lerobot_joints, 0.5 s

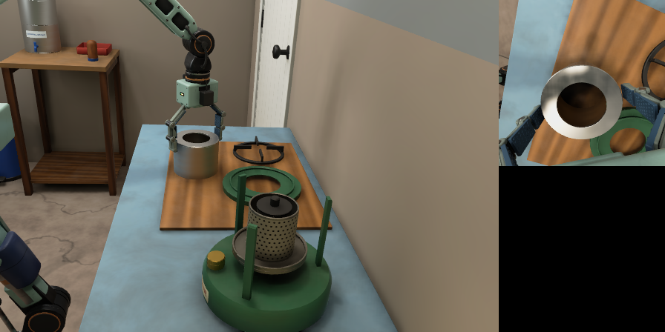R joints -46 53 -19 84 21 47 75, 505 319 87, 0 0 -100, 81 58 0, 138. Torso joints 396. Base. Camera 497 -784 568, 13 89 -44, 99 -11 7
{"j1.pos": -46.3, "j2.pos": 52.7, "j3.pos": -19.0, "j4.pos": 84.0, "j5.pos": 20.6, "j6.pos": 47.0, "j7.pos": 74.6, "grip.pos": 100, "t1.pos": 395.7, "forward.pos": 0.0, "left.pos": 0.0, "turn_left.pos": 0.0}

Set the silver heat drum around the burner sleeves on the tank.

{"j1.pos": -46.3, "j2.pos": 52.6, "j3.pos": -19.0, "j4.pos": 84.2, "j5.pos": 20.7, "j6.pos": 46.8, "j7.pos": 74.6, "grip.pos": 83, "t1.pos": 395.7, "forward.pos": -0.2, "left.pos": -0.2, "turn_left.pos": 0.0}
